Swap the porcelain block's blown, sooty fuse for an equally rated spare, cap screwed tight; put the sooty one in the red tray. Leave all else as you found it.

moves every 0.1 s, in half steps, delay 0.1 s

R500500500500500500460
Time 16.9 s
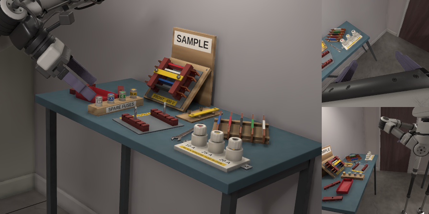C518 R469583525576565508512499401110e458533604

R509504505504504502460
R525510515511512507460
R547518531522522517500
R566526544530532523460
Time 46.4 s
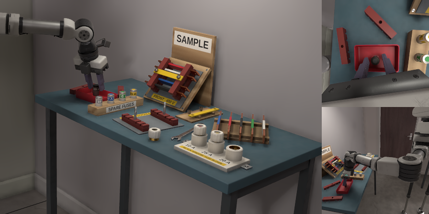C518 R451635709516594531589500454042e354574663

R500488500
R500466500
R505446489500504500500
R518434468500510502500e506474501
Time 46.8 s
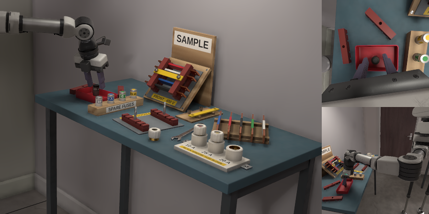C518 R451630709516594531589500454042e354571663

R534444443498514502500e516478504
R547470423498516502500
R552494413498516502500
R552506413498516500500
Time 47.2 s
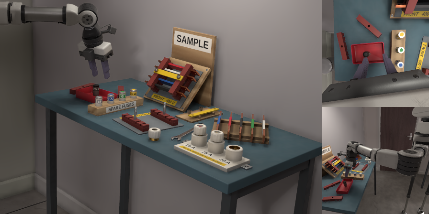C518 R459621695518594528583500445042e358567664

R542514428498512500500
R527524453500510500500
R515522475
R505512491498502500500
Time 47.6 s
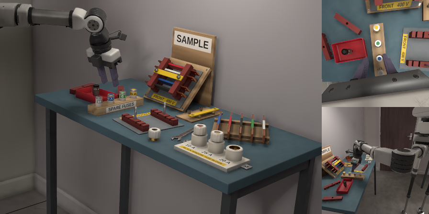C518 R466625682520594526578500438042e363569665

hold
hold
R500514500
R500530498
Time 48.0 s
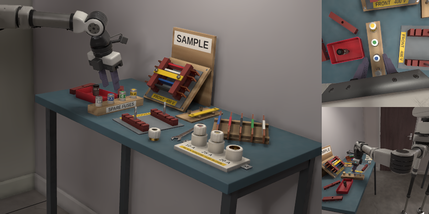C518 R466626681521594525578500438042e363569665

R500534498
R500528498
R500524498
R500522498
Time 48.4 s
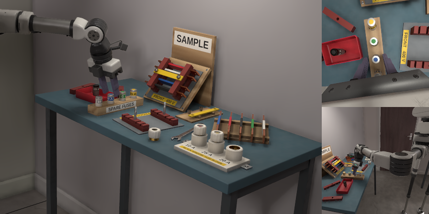C518 R466632681521595525578500438042e363573666

R500514500
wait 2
R500500500500500500460
R500500500500500500460
R500500500500500500460
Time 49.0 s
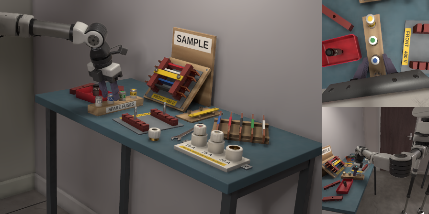C518 R466635681521595525578500438042e363573666

hold
R500500500500500500471
hold
hold
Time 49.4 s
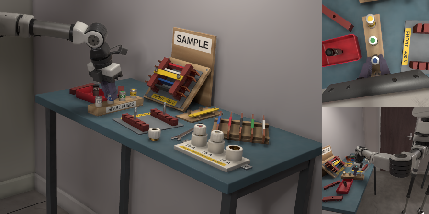C518 R466635681521595525578500438020e363573666

hold
hold
hold
R500480500
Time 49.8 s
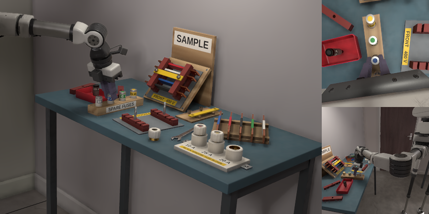C518 R466635681521595525578500438021e363573666

R500458500
R502440496500504500500
R507430493500510502500
R521422478500514502500
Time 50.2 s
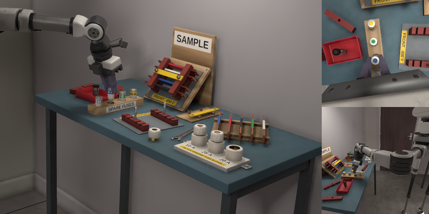C518 R467625680521595525577500436021e363567665

R538420462498516502500
R555436442498518502500
R568458429500518502500
R575480424500518502500
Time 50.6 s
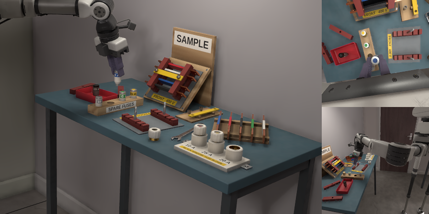C518 R476610671522595521568500427021e374560666

R577494422498518500500
R577500420498518500500
R578500418500518500500
R577500420500518500500
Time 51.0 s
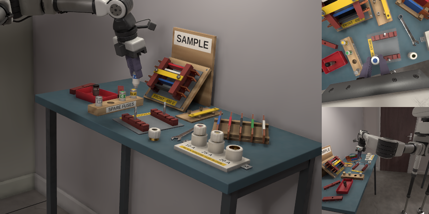C518 R492609653524595518558500418021e392558666

R577500420498518500500e588506488
R577500420498518500500
R577502420500518500500
R577500420500518498500
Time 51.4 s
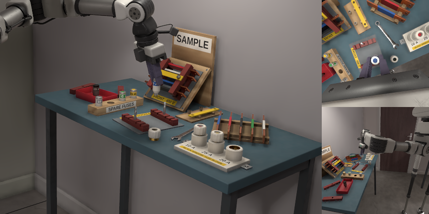C518 R509609636526596514546500411021e412558662

R575500420500518498500
R575500420500518498500
R577500420500518498500
R577500420500518498500
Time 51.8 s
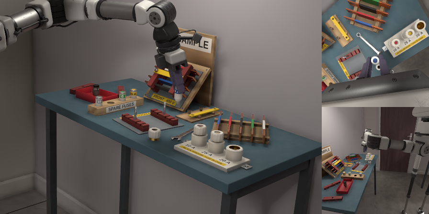C518 R525609618528595510534500406021e430559653

R577500420500520498500
R577500420500518498500
R577500420500518498500
R575506420500518498500
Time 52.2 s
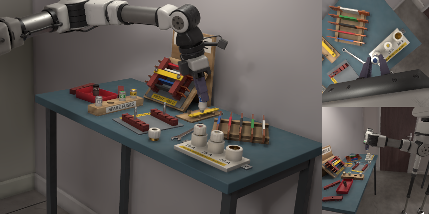C518 R541609600530595506521500402021e447560640

R573514422500518498500
R566534433500516496500
R554552448500516496500
R532556469500512498500
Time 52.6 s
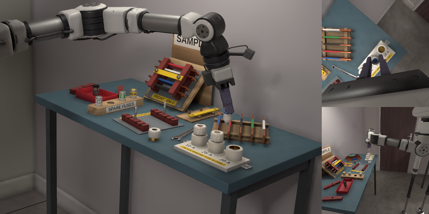C518 R556614584532595503508500400021e459564626

R514546485500508498500
R502526496500506498500
hold
R500500502
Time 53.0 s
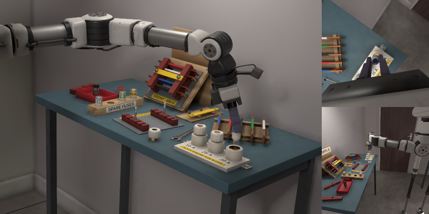C518 R559622581533594501502500400021e460568625

hold
R500502500
R500512500
R500524500
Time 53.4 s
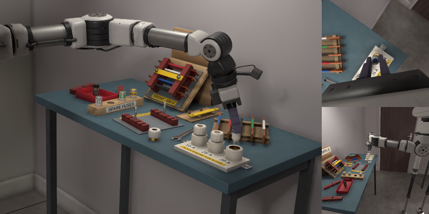C518 R559622581533594501502500400021e460568625

R500528500
R498528500
R498526500
R500524500
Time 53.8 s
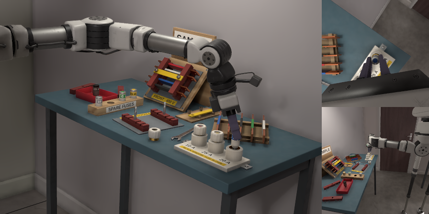C518 R559628581533595501502500400021e460571625

R500522500
R500520500
R500512500
hold
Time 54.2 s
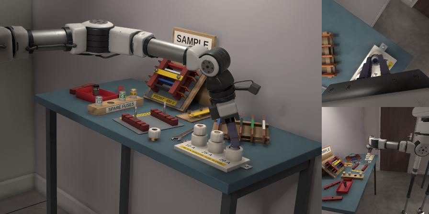C518 R559633581533595501502500400021e460573625

hold
R500504500
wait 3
R500502502500500500531
hold
hold
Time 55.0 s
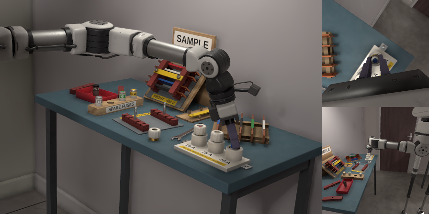C518 R559633581533594501502500400021e460573625

hold
hold
hold
hold
